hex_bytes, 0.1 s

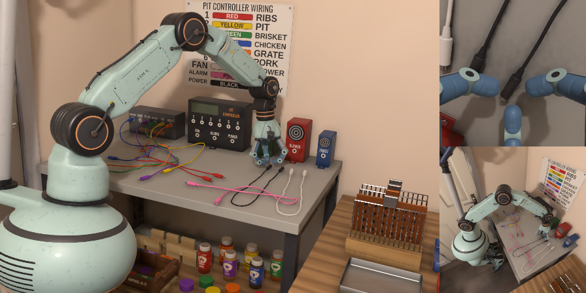R 180 509 1452, 12 99 -6, -89 14 44, 27, tips 0 -22 133, 19 11 132, -18 10 133. Base. Camera 529, 1 30 95, 100 -4 0

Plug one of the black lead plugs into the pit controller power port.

8178198277A97EA7E5CF5800800800800800800800800800800800800
